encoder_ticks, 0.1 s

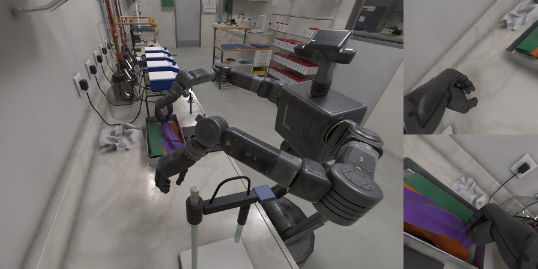R joints 107 51 -91 90 -110 67 -137, 626 -273 57, 4 0 -100, 100 0 4, 2, tips 15 38 124, 21 55 125, 4 56 125, -12 55 121, -28 57 109. L joints 109 35 -88 81 75 -70 39, 645 159 92, 1 -1 -100, -99 17 -1, 15, tips 15 -32 124, 21 -62 125, 4 -62 125, -13 -63 122, -27 -65 110. Torso joints 208. Base. Camera 675 561 547, -23 -79 -57, -96 26 2
3266,2625,1017,3071,798,2807,491,2,15,38,124,21,55,125,4,56,125,-12,55,121,-28,57,109,3288,2447,1051,2966,2903,1252,2491,15,15,-32,124,21,-62,125,4,-62,125,-13,-63,122,-27,-65,110,208,0,0,2048

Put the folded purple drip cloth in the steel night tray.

3266,2623,1017,3067,795,2805,490,9,15,34,123,21,60,125,4,60,125,-12,60,121,-28,62,109,3288,2447,1051,2966,2903,1252,2491,15,15,-31,124,21,-62,125,4,-62,125,-13,-63,122,-27,-65,110,208,0,0,2048
